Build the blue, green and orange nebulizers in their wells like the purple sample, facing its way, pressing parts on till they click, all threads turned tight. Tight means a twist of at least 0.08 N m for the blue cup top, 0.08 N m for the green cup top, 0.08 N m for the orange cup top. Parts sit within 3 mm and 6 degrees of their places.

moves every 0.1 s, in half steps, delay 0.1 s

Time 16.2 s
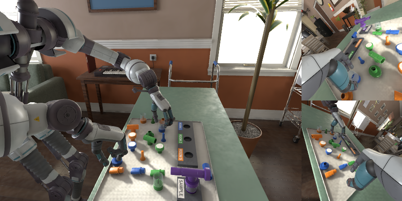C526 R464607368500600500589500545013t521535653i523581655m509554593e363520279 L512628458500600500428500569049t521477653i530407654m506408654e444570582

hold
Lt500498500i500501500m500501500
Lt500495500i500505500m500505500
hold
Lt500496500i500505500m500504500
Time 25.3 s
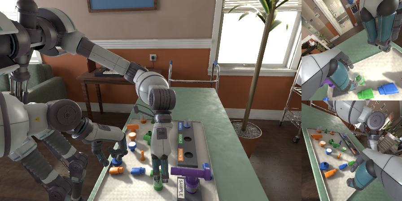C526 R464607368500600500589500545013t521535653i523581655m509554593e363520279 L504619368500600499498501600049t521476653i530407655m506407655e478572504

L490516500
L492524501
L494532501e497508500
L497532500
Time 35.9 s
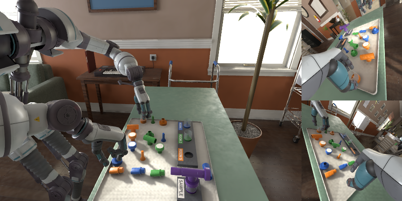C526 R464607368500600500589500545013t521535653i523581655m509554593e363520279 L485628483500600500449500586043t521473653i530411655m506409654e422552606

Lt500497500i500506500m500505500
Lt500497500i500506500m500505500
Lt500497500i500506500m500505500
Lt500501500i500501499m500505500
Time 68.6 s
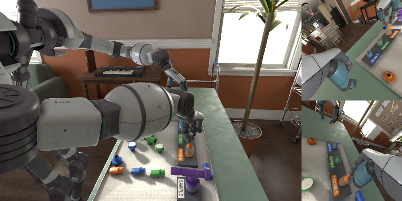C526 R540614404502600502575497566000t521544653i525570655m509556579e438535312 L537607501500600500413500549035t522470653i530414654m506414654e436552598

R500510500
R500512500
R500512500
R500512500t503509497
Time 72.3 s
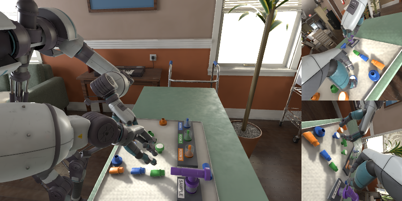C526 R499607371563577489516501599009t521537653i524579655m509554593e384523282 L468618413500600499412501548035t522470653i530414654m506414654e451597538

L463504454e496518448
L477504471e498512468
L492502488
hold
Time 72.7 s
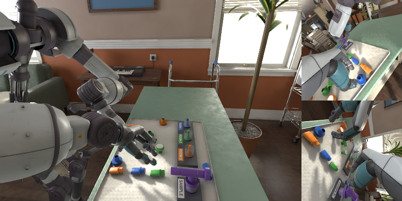C526 R499607371563577490516500599009t521537653i524579655m509554593e384523282 L459619403501600500412501548035t522470653i530414654m506414654e451601525

hold
hold
Rt500498501i499502500 L497504497
Rt500495500i499505499 L495508493
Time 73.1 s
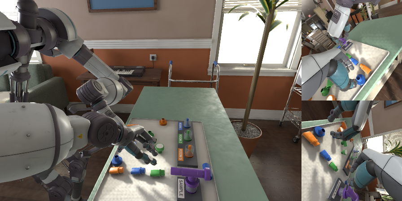C526 R499607371563577489516501599009t521537653i524579655m509554593e384523282 L459619402500600499412501548035t522470653i530414654m506414654e451602525

Rt501492500i499508500 L495518491
Rt500492500i499508500 L496528492498500499500
Rt500494500 L498538496
L500544500
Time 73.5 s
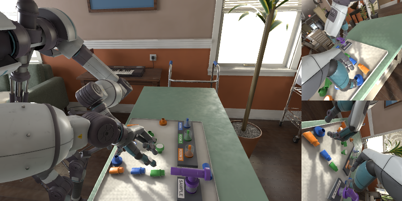C526 R499607371563577489516500599020t521530653i522587655m509554593e384523282 L458623400501600499412501548035t522470653i530414654m506414654e449603524

L502542501e489506514
L497536500e493504512
L498526499
L500516500
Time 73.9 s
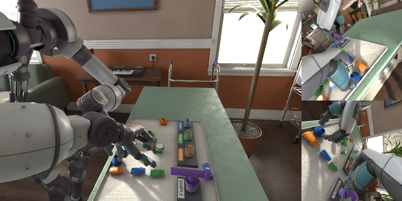C526 R499607371563577489516501599024t521527653i522589655m509554593e384523282 L458631400501600499412501548035t522470653i530414654m506414654e447605527

hold
L500502500
hold
hold
Lt500499500i500501500m500501500
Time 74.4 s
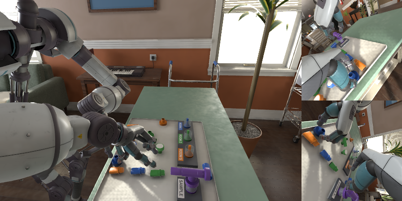C526 R499607371563577489516501599024t521527653i522589655m509554593e384523282 L458633400501600499412501548035t522470653i530414654m506414654e446605527

Lt500496500i500505500m500505500
hold
Lt500496500i500505500m500505500
Lt500497500i500505500m500505500
Lt500497500i500505500m500505500
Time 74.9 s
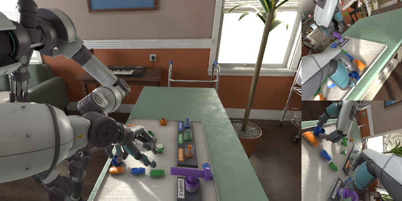C526 R499607371563577489516501599024t521527653i522589655m509554593e384523282 L458633400501600499412501548025t522465653i530420655m506420654e446605527

Lt500497500i500505500m500505500
Lt500497500i500505500m500505500
Lt499496500i500505500m500505500
Lt499496500i500505500m500505500
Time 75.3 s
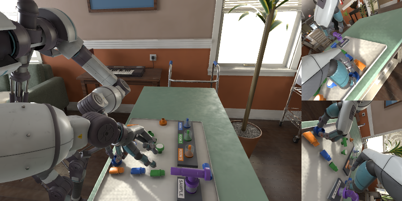C526 R499607371563577489516501599024t521527653i522589655m509554593e384523282 L458633400501600499412501548016t522462653i530426655m506426655e446605527

Lt499501500i500505500m500499500
Lt501491498i500506498m500503498
Lt502481494i499511495m501507497
Lt502479493i499511495m501507497
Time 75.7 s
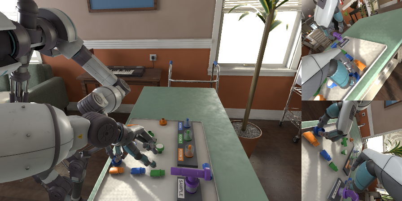C526 R499607371563577489516500599024t521527653i522589655m509554593e384523282 L458633400501600499412501548013t522461653i530429655m505427654e446605527

L500498500t502482494i499510496
L502492501t501482495i500511496m500508497
L505482504500498500500
L517466511500494500500
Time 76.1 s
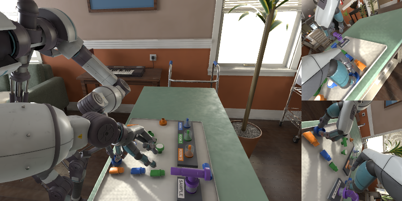C526 R499607371563577489516500599024t521527653i522589655m509554593e384523282 L458632400501600499412501548011t522460653i530429654m506427655e446605527

L530450520500488500500
L549434532500480500500e523480503
L566424543500472500500e529474503
L579416551502468501500t501480493i499513495m501509496e532470502
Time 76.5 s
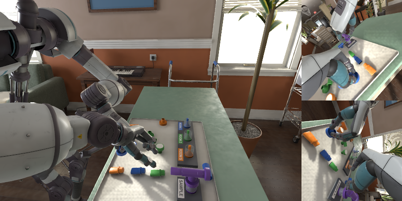C526 R499607371563577490516500599024t521527653i522589655m509554593e384523282 L466621406501600498408502538010t522459653i531430654m505427655e449603527

L584418555502466501500t501478492i499514494m501510495e531472500
L587424555502464501500t502475491i499516494m501511495e531472500
L587434555501464498500e528474500
L587450555503464500500e525474505
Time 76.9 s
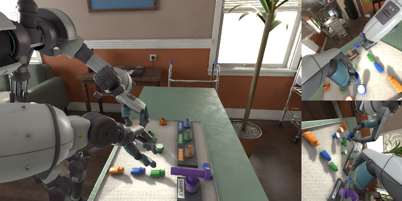C526 R499607371563577489516501599024t521527653i522589655m509554593e384523282 L483605417500600498401500515009t522458653i531431654m505427655e455597528

L587468555503464500500e518478507
L587484555503464500500e512484510
L585496557501464498500e510488510
L587500555501464498500e513482516
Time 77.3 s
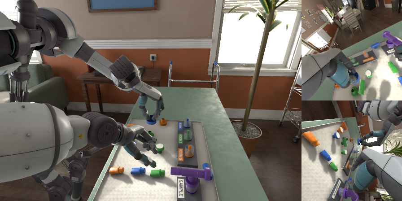C526 R499607371563577489516501599024t521527653i522589655m509554593e384523282 L501599428500600499401500489009t522458653i531431654m505427655e458593530

L587500555501464498500e527462524
L587500555501464498500e536446529
L585504557500466500500e534448528
L585510557500466500500e522466518
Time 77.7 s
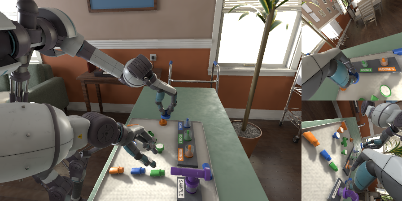C526 R499607371563577489516501599024t521527653i522589655m509554593e384523282 L519599440500600499407500464009t522458653i531431654m505427655e463586534

L584520555501464498500e509486505
L582536554501464498500e503498497
L582550551501466498500e499504494
L573554546501470498500e499506492
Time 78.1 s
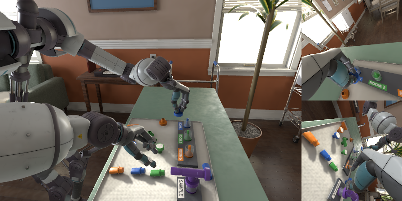C526 R499607371563577489516501599024t521527653i522589655m509554593e384523282 L537604452500600499419499441009t522458653i531431654m505427655e466581536

L561548539501476498500
L541536526501484498500
L523524516501490498500
L508512506
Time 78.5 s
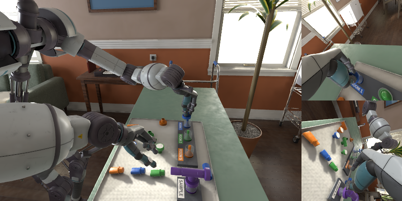C526 R499607371563577489516501599024t521527653i522589655m509554593e384523282 L548613459499600500429499429009t522458653i531431654m505427655e466582534

L502506501498498499500t500482494i498510496m501509496
Lt500484494i498509496
L500500500
hold
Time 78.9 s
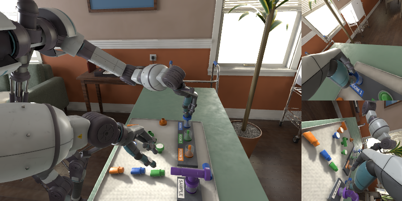C526 R499607371563577489516501599024t521527653i522589655m509554593e384523282 L549614459500600499430499428010t522459653i530431654m505427654e466583534

L502502501
L502504501501500498500
L502508501
L502510501
